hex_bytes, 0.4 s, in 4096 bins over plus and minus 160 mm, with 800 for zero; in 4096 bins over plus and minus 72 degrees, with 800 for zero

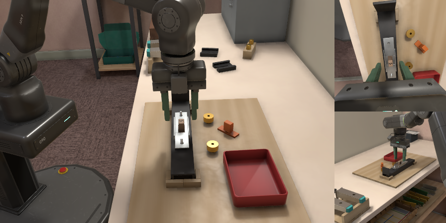R 8 392 609, 0 100 0, 100 0 -2, 50. Camera 482, -3 53 85, 100 6 0

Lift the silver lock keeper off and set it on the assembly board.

8008008288008007FC8BA
